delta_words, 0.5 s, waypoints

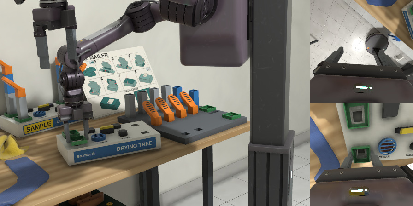R -289 533 1542, 0 100 0, 92 0 39, 53. L -234 184 1109, 0 100 0, 36 0 93, 110. Base. Camera 616, -1 26 96, 100 4 0

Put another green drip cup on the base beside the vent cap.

R left 1 down 8 away 1 close 5 L right 0 tipaway 0 B500500500
